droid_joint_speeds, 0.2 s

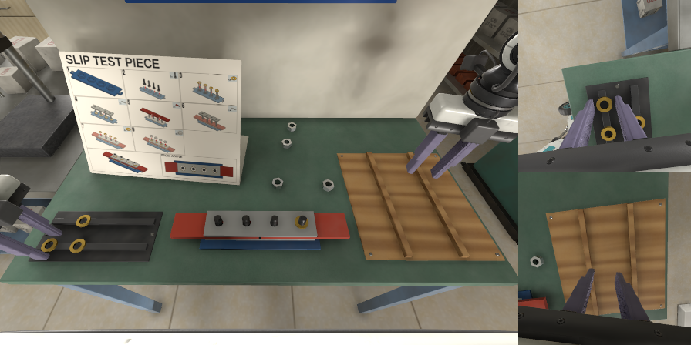R joints 105 65 -108 100 -85 85 -131, 452 -365 914, 0 0 -100, -26 -96 0, 40. L joints 85 95 -102 116 -97 75 -68, 318 461 824, 0 0 -100, 100 -1 0, 40. Torso joints 343. Base. Head 0 53. Camera 145 0 1304, 61 0 -80, 0 -100 0

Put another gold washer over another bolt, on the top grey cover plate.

[0.00, 0.00, 0.00, 0.00, 0.00, 0.00, 0.00, 0.69, 0.00, 0.00, 0.00, 0.00, 0.00, 0.00, 0.00, 1.00, 0.000, 0.000, 0.000, 0.00, 0.00, 0.00]
